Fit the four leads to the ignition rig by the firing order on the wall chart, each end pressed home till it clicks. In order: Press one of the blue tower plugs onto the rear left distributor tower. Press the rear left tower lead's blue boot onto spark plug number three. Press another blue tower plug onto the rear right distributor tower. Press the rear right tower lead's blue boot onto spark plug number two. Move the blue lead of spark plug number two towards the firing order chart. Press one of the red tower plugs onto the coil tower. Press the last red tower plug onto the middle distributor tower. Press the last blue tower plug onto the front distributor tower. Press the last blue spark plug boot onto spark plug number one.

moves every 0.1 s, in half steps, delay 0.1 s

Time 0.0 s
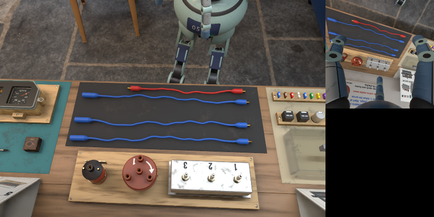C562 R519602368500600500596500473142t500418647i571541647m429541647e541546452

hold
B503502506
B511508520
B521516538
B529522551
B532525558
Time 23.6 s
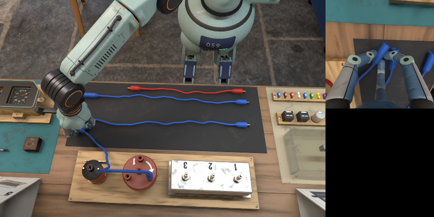C562 R432691332485599503549505587016t500485650i512512648m488512648e500606391

R534430490474512478500
R555422483465516470500
R570424475461518466500
R580434470459518465500
R585446470461518466500
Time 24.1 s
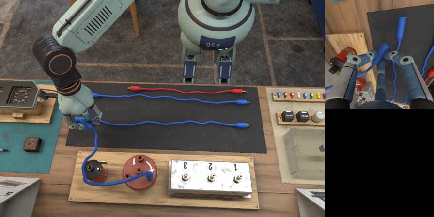C562 R446672327507597476562514577016t500486649i512512648m487512648e502590399

R591450467459518465500
R594458464461518466500
R595464463461518466500
R596468461461516466500
R598472460459516467500
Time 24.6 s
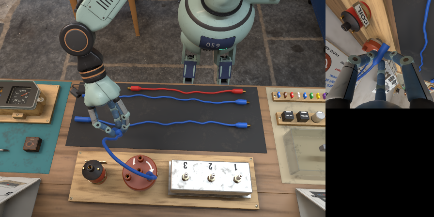C562 R471660317528576441579517559016t500486649i512512648m487512648e511573406

R599478458462516467500
R599482456462516467500
R596486453464516469500
R597490451464516469500
R594498446464516472500
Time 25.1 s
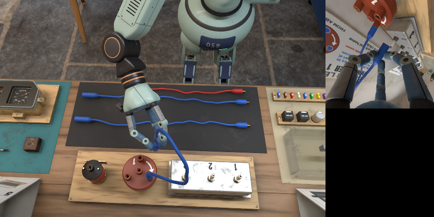C562 R499653304534541415591508540017t500486649i512512648m487512648e521568405

R587508445468514476500
R563516453480508484500
R538516462
R518510478
hold
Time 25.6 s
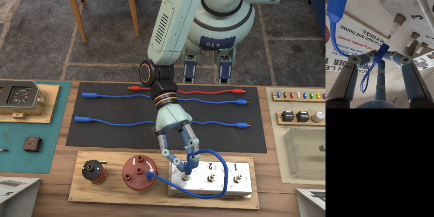C562 R516655292531520407595500532017t500486649i512512648m487513648e526573396

hold
hold
hold
hold
hold
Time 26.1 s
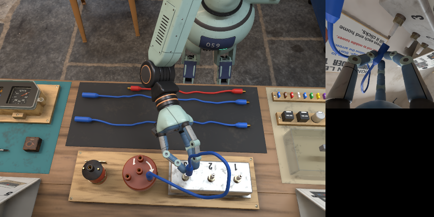C562 R516655292531520407595500532017t500486649i512512648m487513648e527574395

R500502500
R499506499504500504500
R494508497507500510500
R496508499506500508500
R497510500
R500512500
